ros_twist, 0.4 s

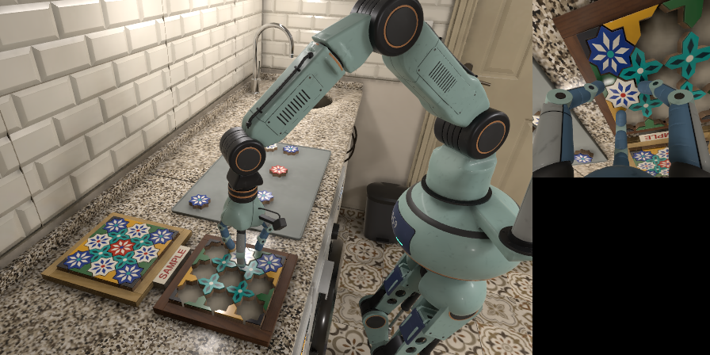R 522 186 42, -1 -1 -100, 89 45 -1, 55, tips 0 -35 146, 30 18 146, -31 17 146. Base. Camera 485 795 596, -1 -86 -51, -100 0 3

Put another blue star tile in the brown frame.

twist: {linear: {x: -0.001, y: -0.002, z: 0.018}, angular: {x: 0.00, y: 0.00, z: 0.00}}
gripper: {position: 0.062}
thumb: {thumb_x: 0.000, thumb_y: -0.011, thumb_z: 0.000}
index: {index_x: 0.007, index_y: 0.003, index_z: 0.000}
middle: {middle_x: -0.007, middle_y: 0.004, middle_z: 0.000}
cmd_vel: {linear: {x: 0.000, y: 0.000}, angular: {z: 0.000}}
